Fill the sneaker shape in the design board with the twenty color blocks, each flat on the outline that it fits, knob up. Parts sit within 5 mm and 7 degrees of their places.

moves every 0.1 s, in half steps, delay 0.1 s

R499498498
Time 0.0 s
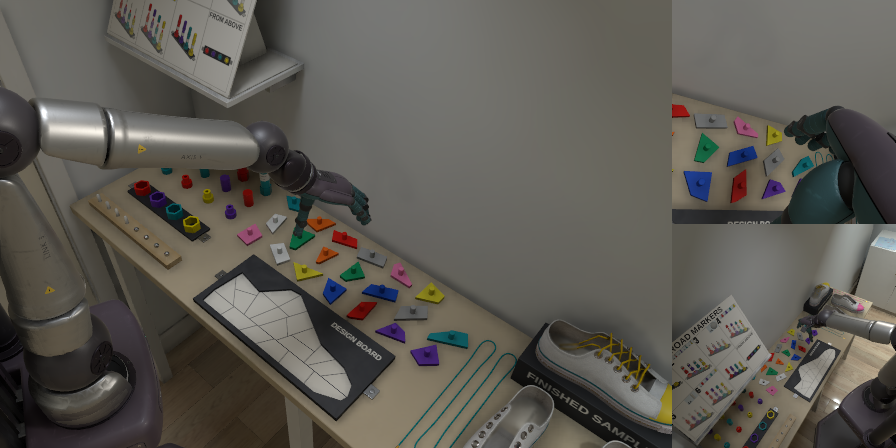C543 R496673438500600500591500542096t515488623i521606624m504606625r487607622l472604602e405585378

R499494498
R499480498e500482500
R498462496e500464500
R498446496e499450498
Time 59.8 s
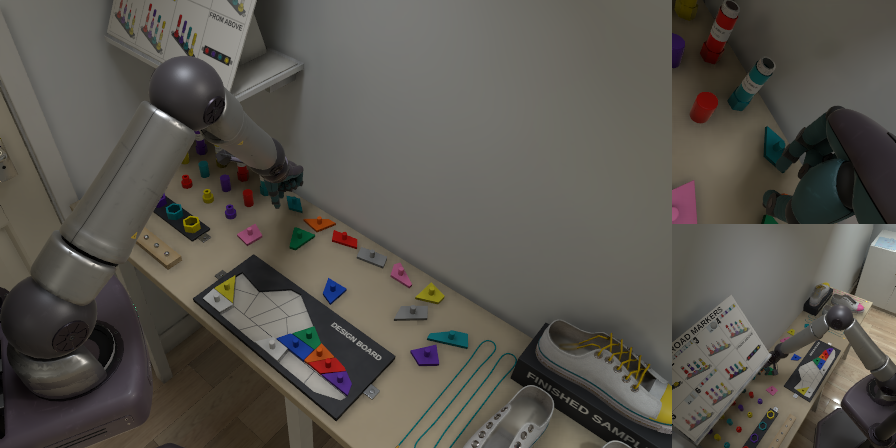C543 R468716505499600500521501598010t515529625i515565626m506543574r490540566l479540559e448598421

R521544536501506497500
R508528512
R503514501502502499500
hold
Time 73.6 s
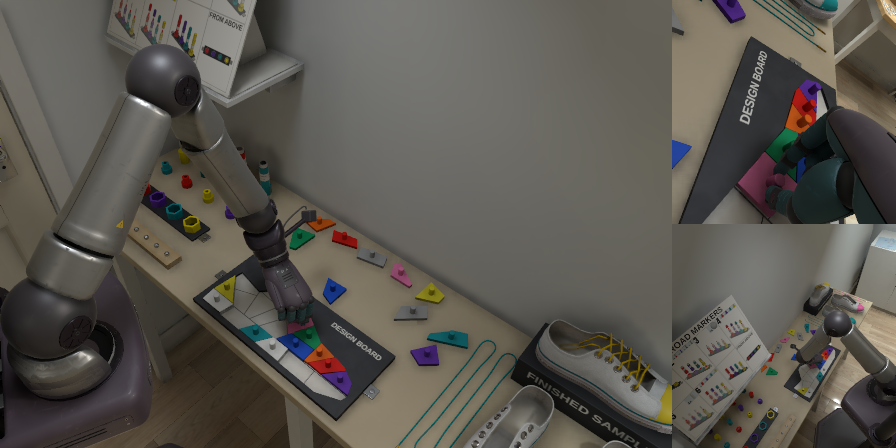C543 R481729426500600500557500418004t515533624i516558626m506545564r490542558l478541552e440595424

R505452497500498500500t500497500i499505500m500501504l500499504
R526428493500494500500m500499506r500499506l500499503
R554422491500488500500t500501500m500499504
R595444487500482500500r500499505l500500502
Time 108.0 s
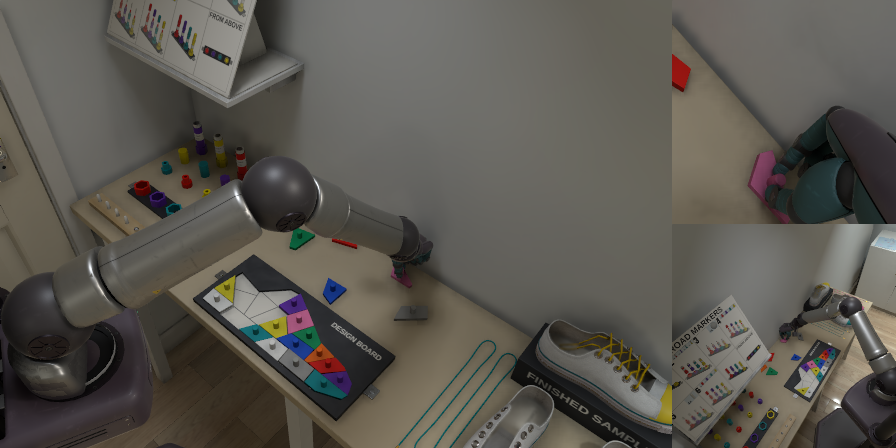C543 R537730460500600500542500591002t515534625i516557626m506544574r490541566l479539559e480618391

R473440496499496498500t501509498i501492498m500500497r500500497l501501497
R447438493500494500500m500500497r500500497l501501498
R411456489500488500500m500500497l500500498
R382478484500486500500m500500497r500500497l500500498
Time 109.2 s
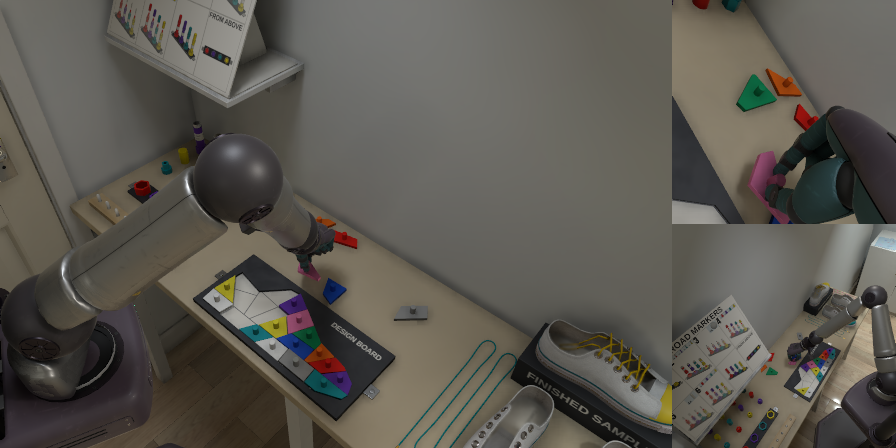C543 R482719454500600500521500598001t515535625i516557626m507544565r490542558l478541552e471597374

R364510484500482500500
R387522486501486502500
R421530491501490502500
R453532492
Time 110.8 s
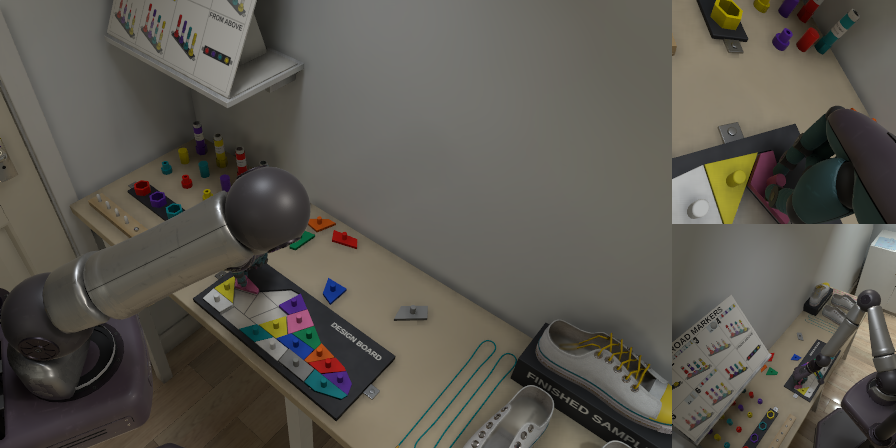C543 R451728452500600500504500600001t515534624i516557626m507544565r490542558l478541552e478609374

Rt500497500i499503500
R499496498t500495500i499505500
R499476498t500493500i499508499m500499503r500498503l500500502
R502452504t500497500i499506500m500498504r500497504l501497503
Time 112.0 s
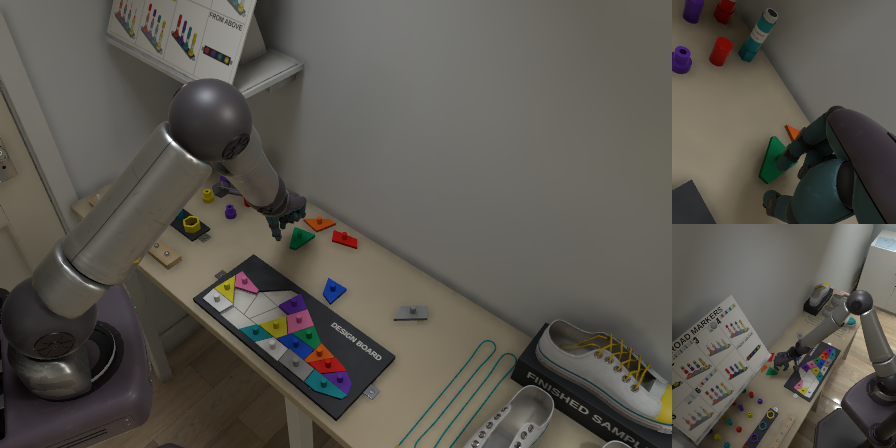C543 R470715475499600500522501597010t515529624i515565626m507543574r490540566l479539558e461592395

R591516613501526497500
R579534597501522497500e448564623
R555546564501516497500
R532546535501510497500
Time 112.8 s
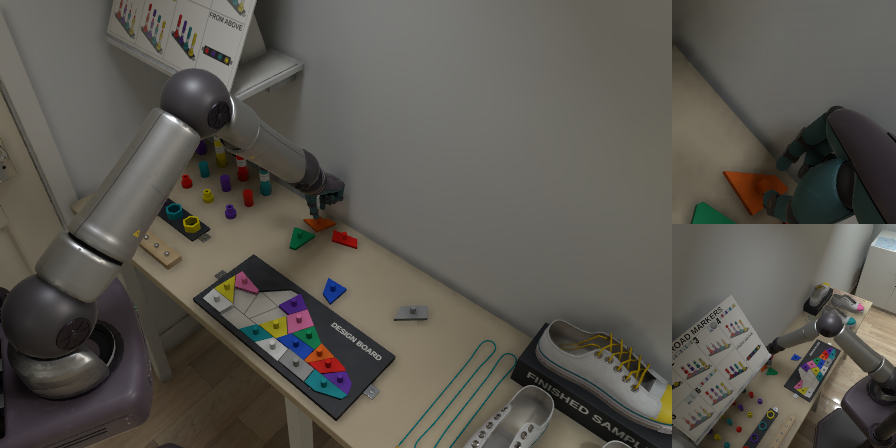C543 R491724501500600500542500591011t515529624i515565626m506544574r490540566l478539559e448606427

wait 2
R500508496
R500518496
R499526498
R499528498t500505500i500493500
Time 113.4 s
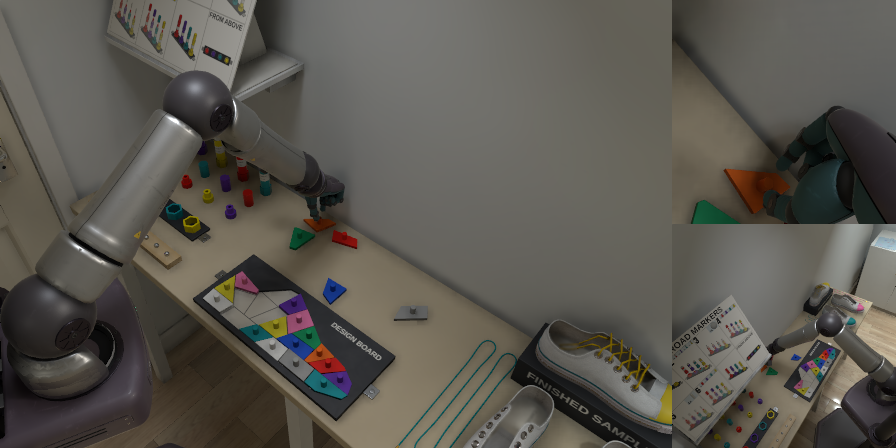C543 R491725501500600500542500591011t515529624i515565626m506544574r490540566l478539559e450607426

R499524498
R498516496t500505500i501493500
Rt500505500i501493500
R498502496t500505500i501496500
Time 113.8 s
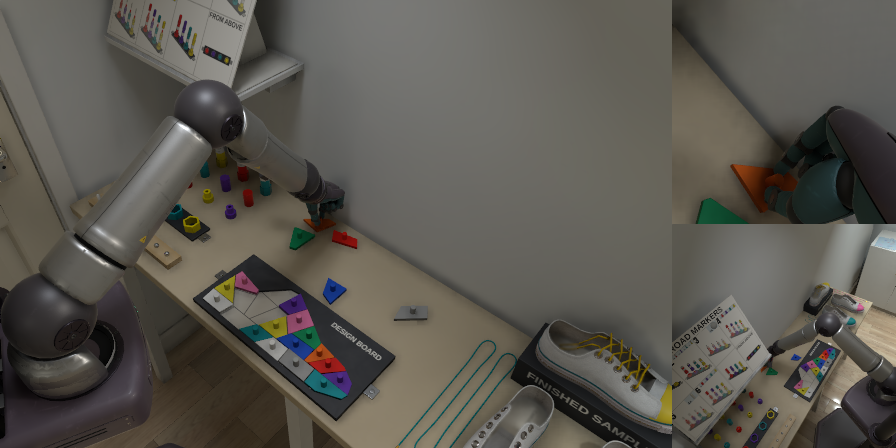C543 R491730501500600500542500591003t515533625i516559626m506544574r490540566l478539559e453610426

Rt501503499i501494498
R501496497t501507497i501491496m501500497r500500497l501501498
R500478496
R498454492t501510497i502490497m500500497r500500497l501501497
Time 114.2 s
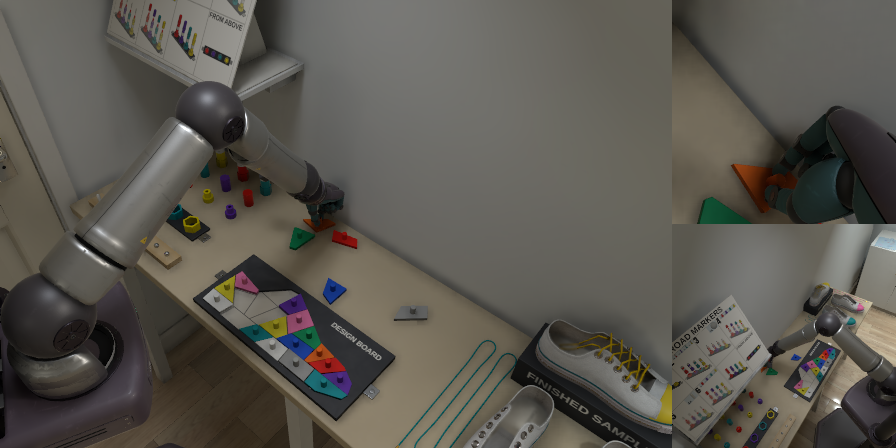C543 R491730501500600500542500591002t515534625i516557626m506544574r490540566l478539559e453610426

R487440471i502490498m500500497r500500497
R480440443m500500497r500500497l500500498
R468460406500498500500
R459480377498496501500i501489496m500500497r500500497l500500498
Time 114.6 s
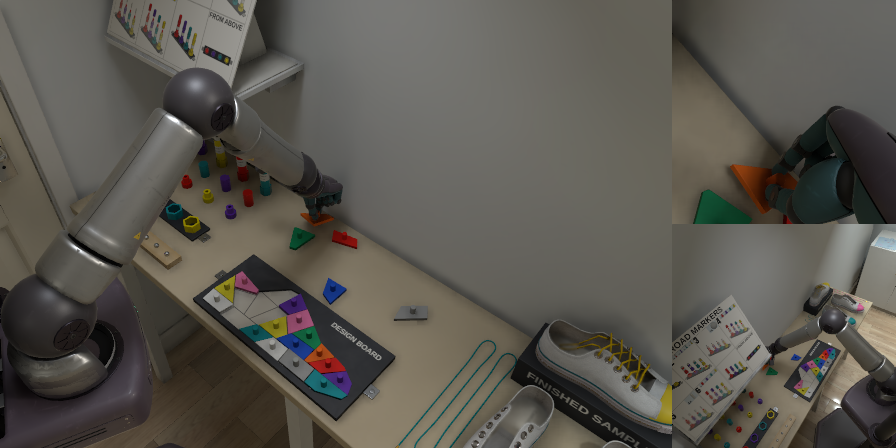C543 R489722497500600500542500591001t515535624i517557627m506544569r490541561l479540556e451602422

R450494359498494501500
R448496354500494500500
R445498353501494502500t501509498i501490497m500501498r499501499l500501499
R447500356501494502500e550506347
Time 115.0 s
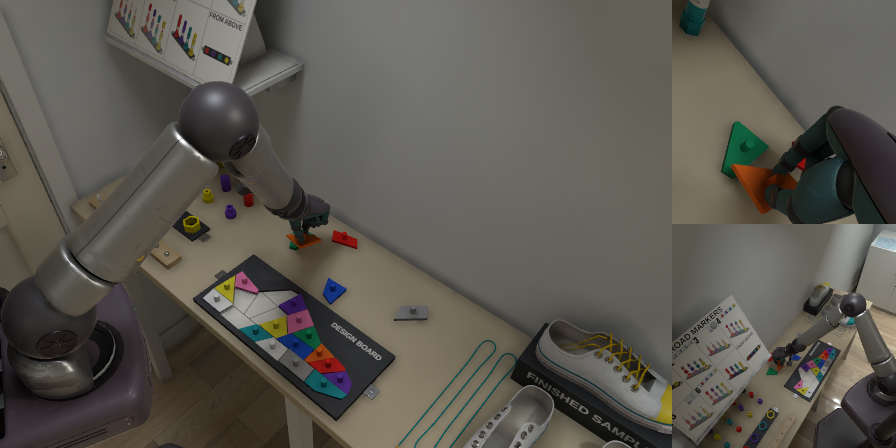C543 R481719473500600499540500592001t515534624i516556626m506544566r490540559l479540554e464596396

R452508367
R460520386500496500500m500500499r500501499l500501499
R471530421
R483534453
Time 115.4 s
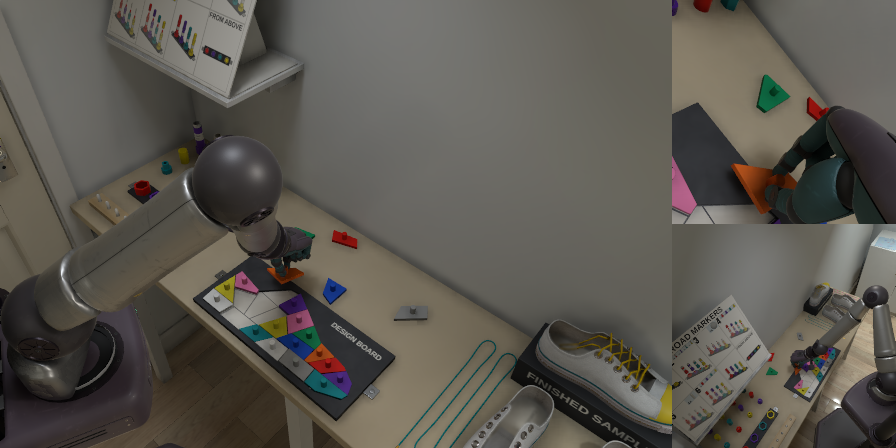C543 R472721450500600500537500593001t515534625i516556627m506545565r490541558l478541553e472598371

R491524478
R495512491
hold
R499500498
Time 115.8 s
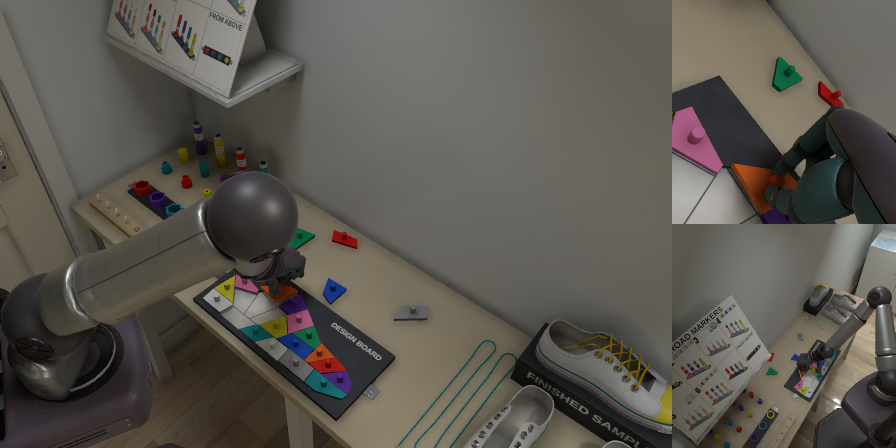C543 R470725444500600500536500593001t515534625i516556627m506545564r490542557l478542552e475603365

hold
R499500498500498500500
R499500498503494501500
R497502499504490500500
R497506499
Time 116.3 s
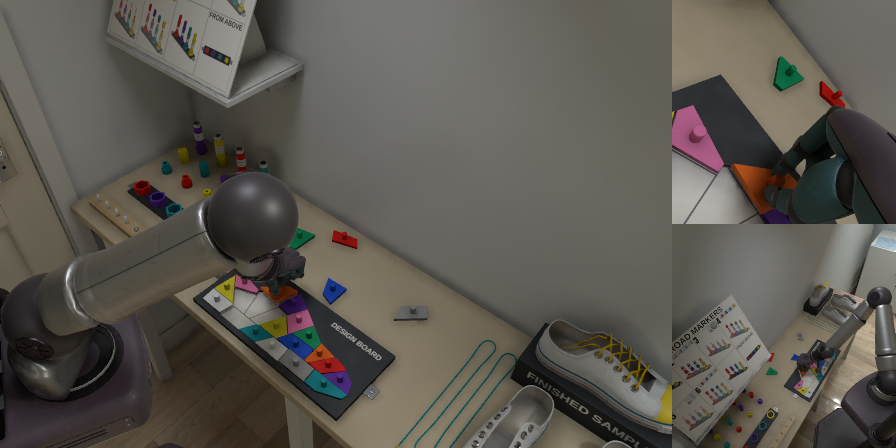C543 R470726443500600500535500594001t515534625i516556627m506545564r490542557l478542552e476604364

R500512500
R505512502502498499500
R508512503t501507498i501493497
R507508501t500502499i500497499
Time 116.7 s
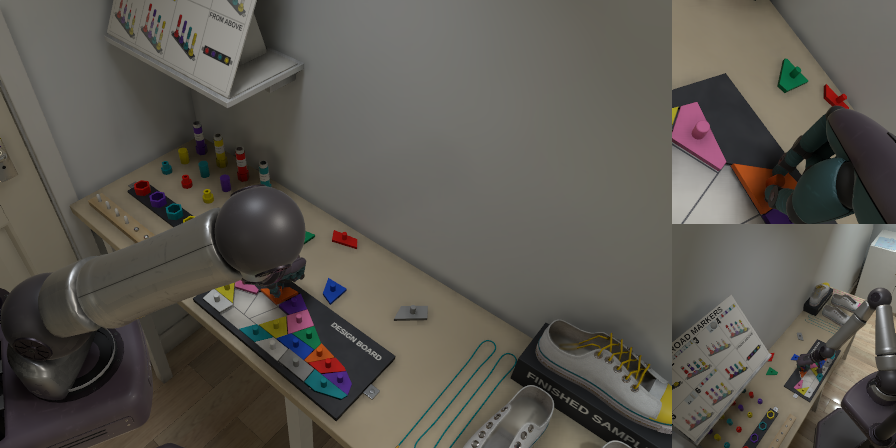C543 R470728444500600502532498595001t515534625i516556627m506545564r490542557l478542552e478607363

Rt500499500i500501500
Rt500497500i500503500
R499496498t500495500i499505500
R499478498t500492500i499511499m500500502r500499504l500499502
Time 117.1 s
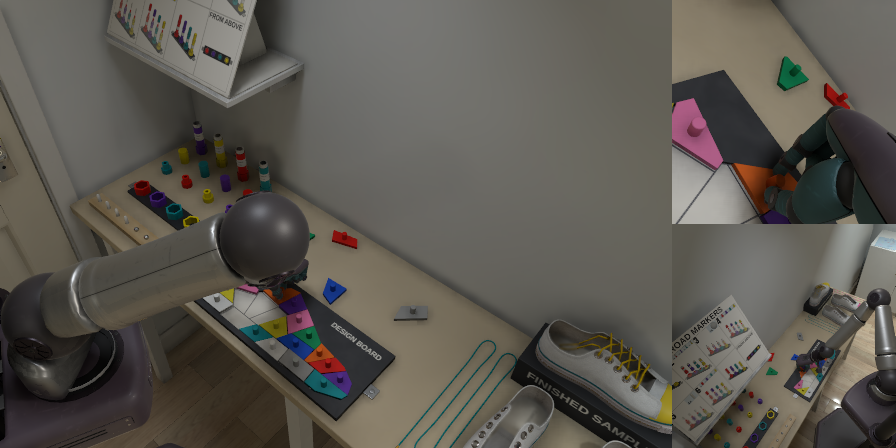C543 R471729444500600502531498595004t515532625i516558626m506545564r490542557l478542552e479609362

R502456499500502500500t500496500i499507499m500497505l501497503
R519434502500510500500t500500499m500498505l500499503
R541424506500520500500t500503500i500499500m500500503r500500502
R577442510500538500500t500502500m500500502r500500502l500500502
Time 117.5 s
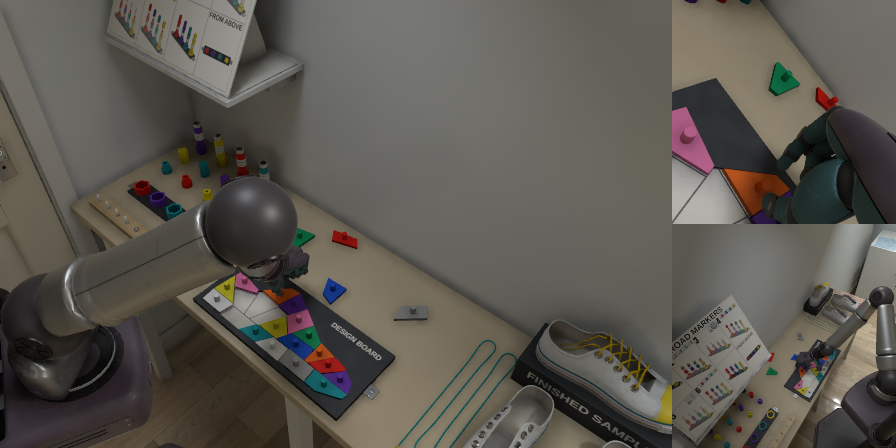C543 R473722444500600502533498594012t515527625i515566625m507542569r490541561l478539555e474601363

R604472514498552501500m500500502r500500502e472464550
R612512517499556503500m500499503r500500502e501502560
R602536515498550501500m500500502r500500502l501500502e521528559
R570546509497534499500m500500502r500500502e528540546
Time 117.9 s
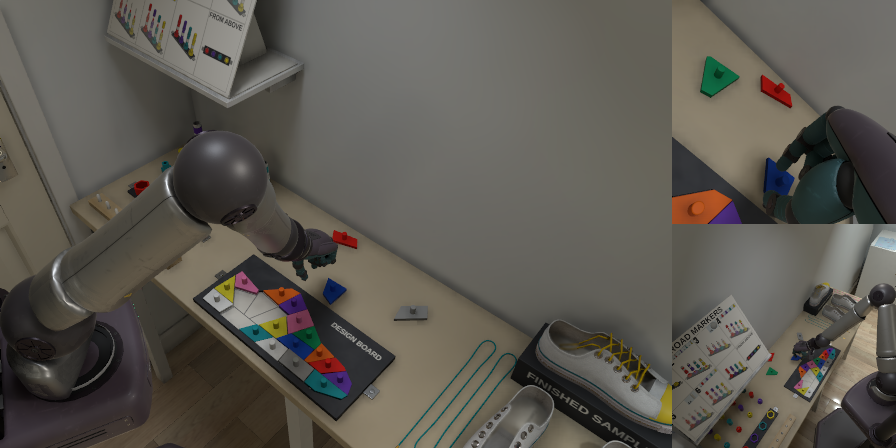C543 R489716447500600502558499581010t515529625i515565626m507542571r490541563l478539557e468593370

R539542502497520499500m500501502
R515526499r500499501l500500501
hold
hold
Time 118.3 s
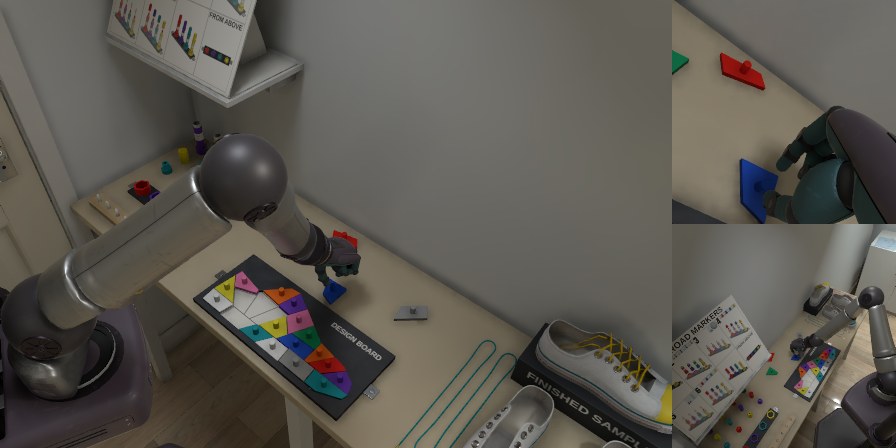C543 R499724448500600500570500571010t515529625i515565626m507543573r490541565l479539559e472599376

hold
R499508498
R500518500
R500528500500502500500
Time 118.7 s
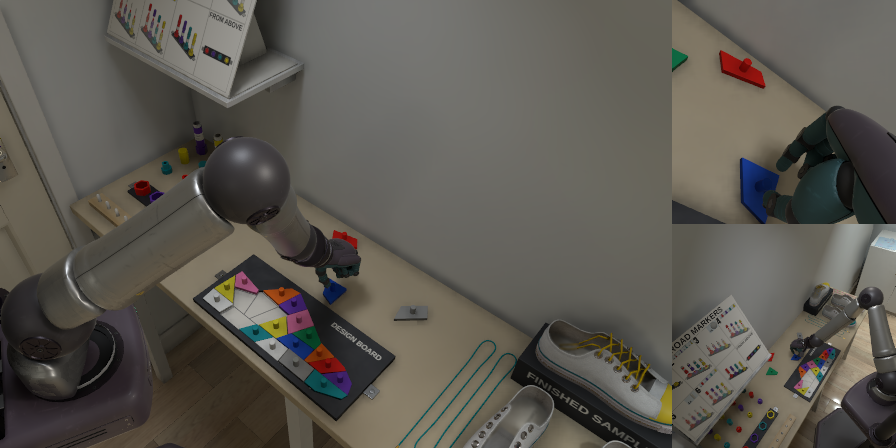C543 R499725448500600500570500571010t515529625i515565626m507543574r490540566l478539559e473600376

R497530499t500506500i501494500
R497524499
R499516498t500506500i501494500
Rt500505500i500494500
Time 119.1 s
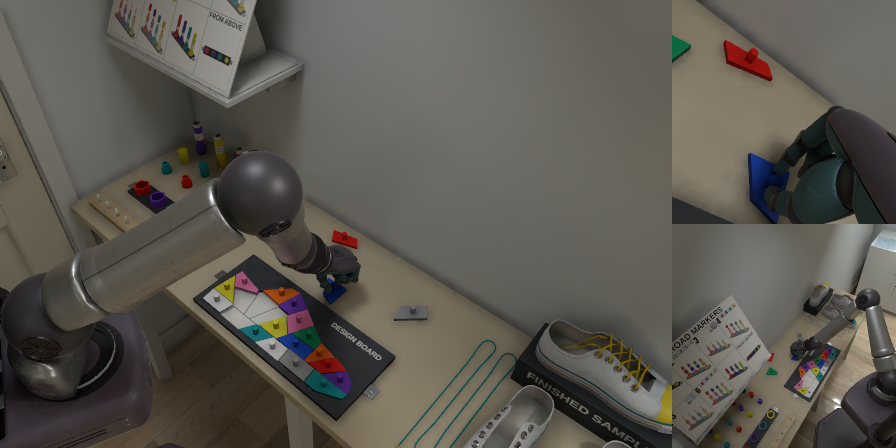C543 R499730448500600500571500570003t515533625i516560626m507543574r490540566l478539559e476605377

Rt500501500
Rt500505498i500495498
R498496496t500508497i501492497m500500497r500500497l500500498
R496478497t501509497i501494497l501500497
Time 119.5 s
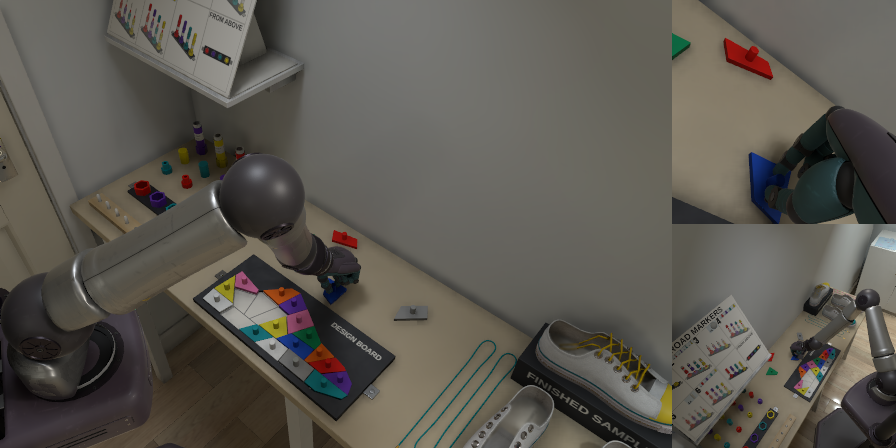C543 R499730448500600500571500570001t515534625i516557626m507543574r490540566l478539559e477606376

R492454497500498500500t501510497i501492497m500500497r500500497
R468440494500494500500t501509498m500500497r500500497l501501498
R441440490500488500500i501491498m500500497r500500497l500500498e460444482
R403460482500482500500e474464471
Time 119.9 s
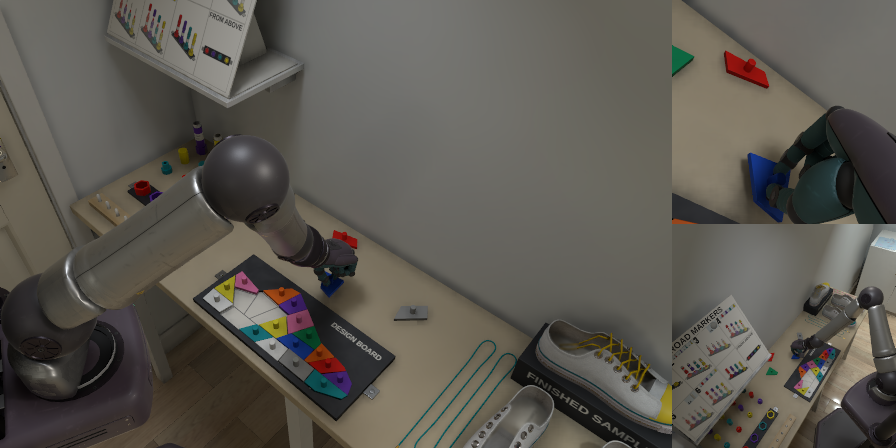C543 R496723448500600500569500572000t515535624i516558626m507543570r490540562l479540556e472600377

R374480477500476500500m500500497r500501497l500500498e490484467
R354496474500474500500e500498473
R349500474500472500500e506506481
R358510476501474502500m500501498r500501499l500501499e516520496
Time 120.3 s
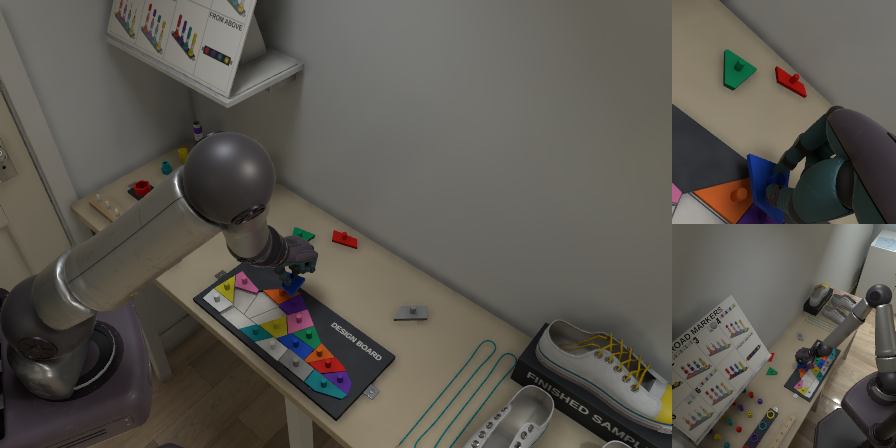C543 R473719444500600500559500581000t515535625i516558626m507543566r490541559l479540553e469595371

R377520480501478502500e527534509
R414530486501484502500e534548514
R448534491500490500500r499501499e534550514
R477524494e522536509
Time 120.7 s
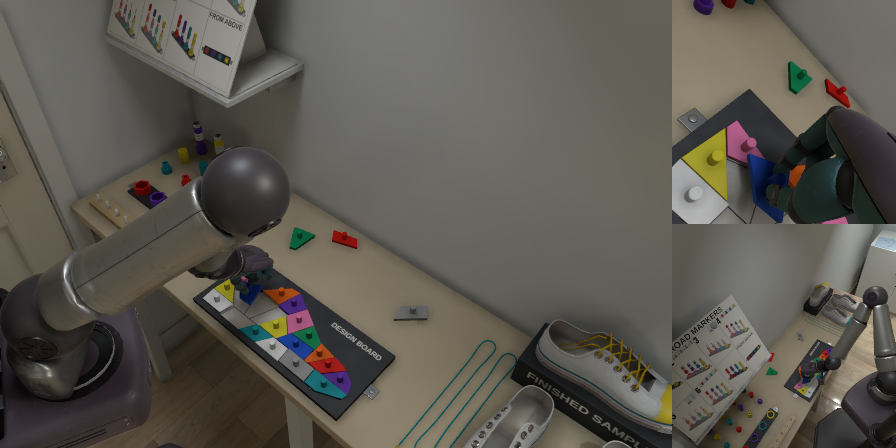C543 R454722441500600500548500588001t515535625i516558626m507544565r490541558l478541553e473600372

hold
hold
R499500498
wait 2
R499500498502508499500
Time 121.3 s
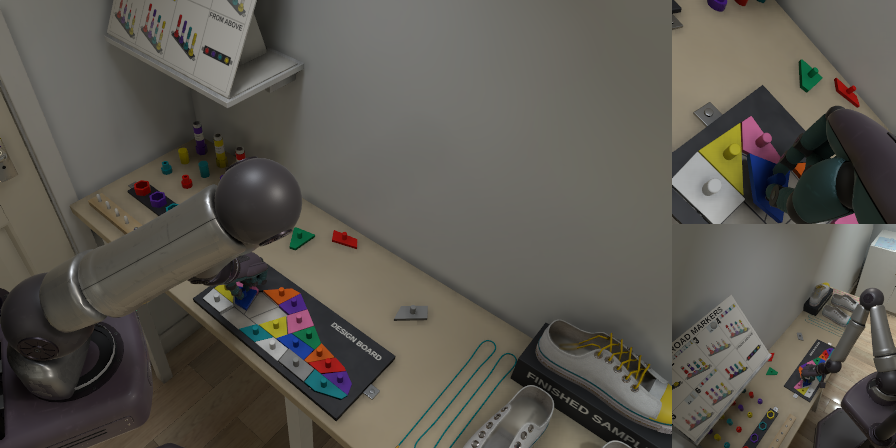C543 R452726441500600500547500588001t515535625i516558626m507545565r490542557l478541553e476605373

R499502498504516498500
R496508497504514498500
R497512499502508499500
R495512503
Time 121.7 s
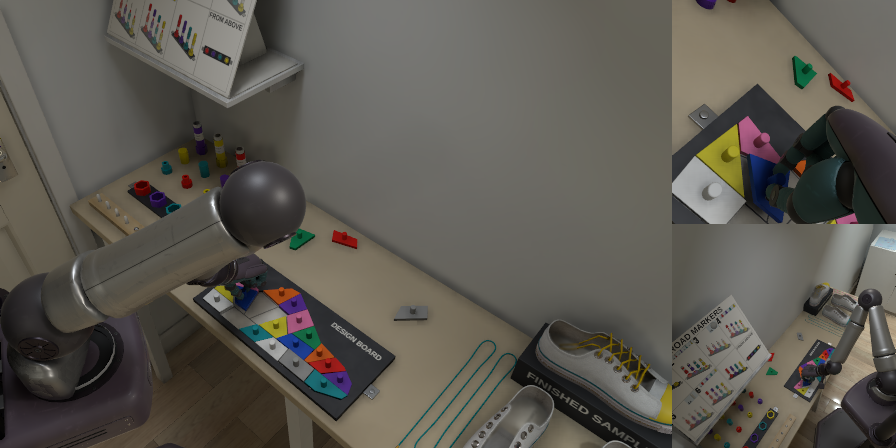C543 R452726441501600502552498585001t515535625i516558626m507545565r490542557l478541553e478607374

R494512505t501506498i501493497
R493508504t500502499i500498499
R496504502t500499500i500501500
Rt500497500i499503500
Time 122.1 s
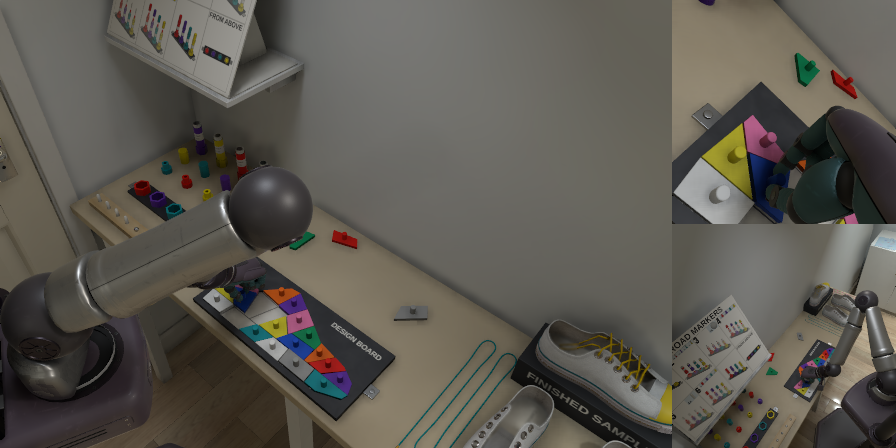C543 R451729441501600502553498585001t514535625i516558626m507545565r490542557l478541553e479610376

R499496498t500495500i499505500
R499480498t500493500i499508500m500499503r500499504l500499502
R501458502t500496500i499505500m500498504l500499504
R508434516t501499500m500498505e452422486
